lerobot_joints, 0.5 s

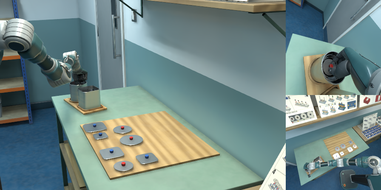R joints 45 12 -14 54 7 -61 14, 734 -223 918, -1 -4 -100, 99 -14 -1, 4, tips 15 32 124, 16 57 126, 7 45 62, -10 43 56, -22 42 51. Torso joints 826. Base. Camera -1221 -682 1510, 95 4 -32, 3 -100 -2
{"j1.pos": 44.6, "j2.pos": 11.7, "j3.pos": -14.2, "j4.pos": 53.6, "j5.pos": 7.4, "j6.pos": -60.7, "j7.pos": 13.9, "grip.pos": 4, "thumb_x.pos": 15.5, "thumb_y.pos": 32.0, "thumb_z.pos": 124.0, "index_x.pos": 15.9, "index_y.pos": 57.1, "index_z.pos": 125.5, "middle_x.pos": 6.7, "middle_y.pos": 45.0, "middle_z.pos": 62.3, "ring_x.pos": -10.1, "ring_y.pos": 42.5, "ring_z.pos": 55.7, "little_x.pos": -22.0, "little_y.pos": 41.9, "little_z.pos": 50.6, "t1.pos": 825.8, "forward.pos": 0.0, "left.pos": 0.0, "turn_left.pos": 0.0}

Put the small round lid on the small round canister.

{"j1.pos": 44.6, "j2.pos": 11.5, "j3.pos": -14.3, "j4.pos": 52.5, "j5.pos": 7.2, "j6.pos": -59.7, "j7.pos": 14.0, "grip.pos": 0, "thumb_x.pos": 17.1, "thumb_y.pos": 45.0, "thumb_z.pos": 120.0, "index_x.pos": 17.6, "index_y.pos": 45.0, "index_z.pos": 121.2, "middle_x.pos": 6.7, "middle_y.pos": 44.4, "middle_z.pos": 62.9, "ring_x.pos": -10.6, "ring_y.pos": 42.1, "ring_z.pos": 56.2, "little_x.pos": -21.6, "little_y.pos": 41.9, "little_z.pos": 50.6, "t1.pos": 825.8, "forward.pos": 0.1, "left.pos": 0.0, "turn_left.pos": 0.0}
